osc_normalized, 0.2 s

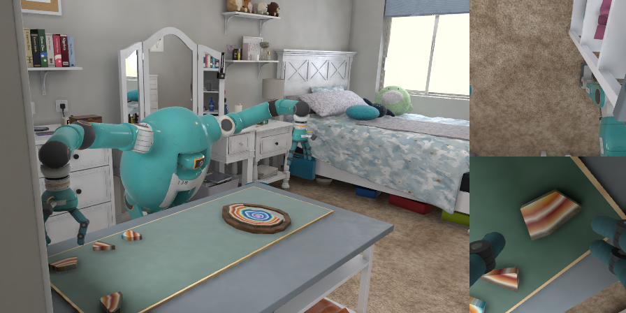R 460 -703 88, 0 0 -100, -65 -76 0, 72, tips 0 -45 145, 12 44 147, -12 44 147. L 428 406 110, 0 0 -100, 0 -100 0, 126, tips 0 75 145, 12 -74 147, -12 -74 147. Base. Camera 1456 -1085 575, -67 70 -25, 71 70 2

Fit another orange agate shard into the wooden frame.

[-0.005, -0.015, 0.001, 0.005, -0.002, 0.013, -0.15, 0.000, 0.000, 0.000, 0.000, 0.000, 0.000, 0.000, 0.000, 0.000, 0.000, 0.000, 0.000, 0.000, 0.000, 0.000, -1.00, 0.000, 0.000, 0.000, 0.000, 0.000, 0.000, 0.000, 0.000, 0.000, 0.000, 0.000, 0.000]
